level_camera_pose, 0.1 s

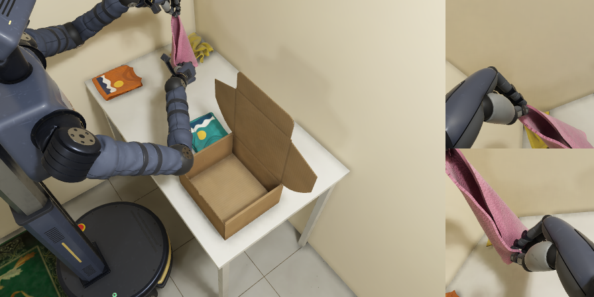R -185 980 1109, -49 54 68, 81 -2 59, 0, tips 16 40 125, 23 53 126, 4 49 126, -13 47 122, -28 49 109. L -174 790 1201, 28 92 28, -65 39 -65, 0, tips 14 -39 125, 17 -51 126, 4 -53 127, -13 -47 122, -28 -49 109. Base. Camera 1933, 0 81 59, 100 0 0
R454745527451554568581498559000t500500500i500500500m500500500r500500500l500500500 L457697550528592528435539435000t500500500i500500500m500500500r500500500l500500500 B500500500

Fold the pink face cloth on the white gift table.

R455743523452557567580498560000t502526489i497486494m501493496 L456699550527593527435538434000t504473489i503515494m501509495r500499500l500499500
